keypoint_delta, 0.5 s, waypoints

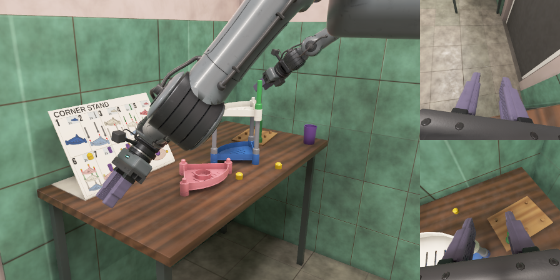R 225 248 1513, -50 61 61, 77 0 64, 48. L -244 395 755, -57 70 -44, -61 0 79, 32. Base. Camera 1245, 0 31 95, 100 -1 0

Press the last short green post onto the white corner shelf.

R526612527500500502501500501 L500500500 B500500500
